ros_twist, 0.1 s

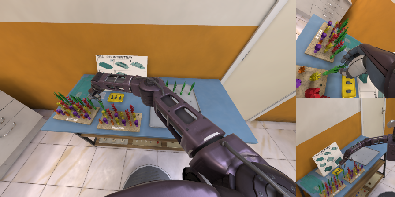R 575 210 173, 0 0 -100, 65 76 0, 13, tips 13 27 104, 20 51 105, 5 53 105, -8 35 47, -18 35 43. Base. Head -12 50. Camera 127 -16 646, 63 -13 -77, -20 -98 0

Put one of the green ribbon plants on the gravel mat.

twist: {linear: {x: -0.002, y: -0.001, z: -0.035}, angular: {x: 0.00, y: 0.00, z: 0.00}}
gripper: {position: 0.000}
thumb: {thumb_x: 0.000, thumb_y: 0.000, thumb_z: 0.000}
index: {index_x: -0.003, index_y: 0.002, index_z: 0.010}
middle: {middle_x: 0.002, middle_y: -0.010, middle_z: -0.007}
ring: {ring_x: -0.009, ring_y: 0.017, ring_z: -0.007}
little: {little_x: 0.000, little_y: 0.000, little_z: 0.000}
cmd_vel: {linear: {x: 0.000, y: 0.000}, angular: {z: 0.00}}
head: {pan: 0.00, tilt: 0.00}
